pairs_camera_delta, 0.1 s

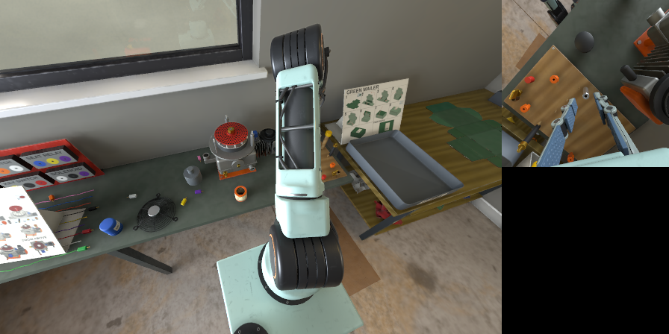R 226 -100 880, -1 61 79, -98 -17 12, 41. Base. Camera 1539, 0 -61 -79

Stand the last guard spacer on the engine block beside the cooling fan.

position x=-1 y=+2 z=+3 | base forward=+0 left=+0 turn_left=+0.0
